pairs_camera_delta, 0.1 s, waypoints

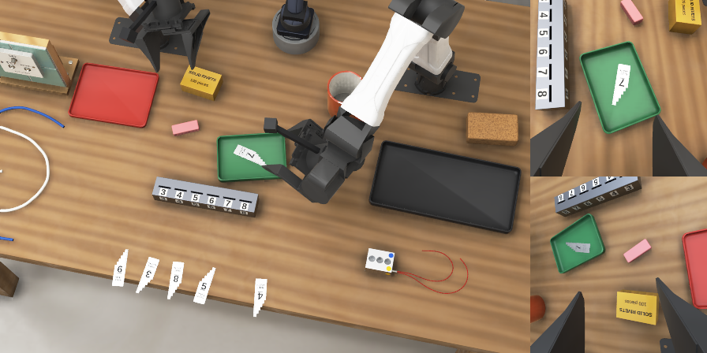R -178 -218 1720, 25 80 55, -92 2 39, 75. L 22 -49 1694, -51 6 86, 45 -83 33, 75. Camera 1647, -5 -39 -92

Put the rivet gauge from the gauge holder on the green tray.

L: position x=+1 y=-4 z=-1
